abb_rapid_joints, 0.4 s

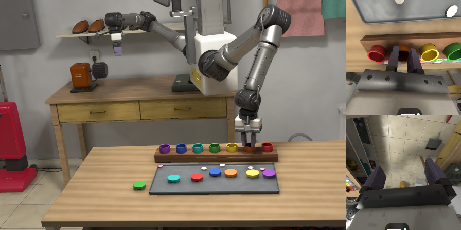R joints 125 51 -101 109 -64 98 -123, 453 -251 330, 0 0 -100, 0 -100 0, 94. L joints 36 142 -97 127 107 -33 31, 26 602 78, 0 0 -100, 85 -52 0, 23. Torso joints 341. Base. Camera 546 2113 763, -14 -93 -33, -98 18 -8
T_ROB_R: MoveAbsJ [124.9,50.9,-101.4,108.6,-64.2,98.3,-122.6], vmax, fine, tool0;
T_ROB_R: g_MoveTo 94.0;
T_ROB_L: MoveAbsJ [36.2,141.8,-97.4,127.0,107.4,-33.0,31.1], vmax, fine, tool0;
T_ROB_L: g_MoveTo 23.4;
Set_torso [341.3];
Set_base [0.0,0.0,0.0];

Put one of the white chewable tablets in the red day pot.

T_ROB_L: MoveAbsJ [38.1,134.9,-96.5,115.3,113.3,-36.8,31.6], vmax, fine, tool0;
T_ROB_L: g_MoveTo 30.4;
Set_base [0.1,0.0,0.0];
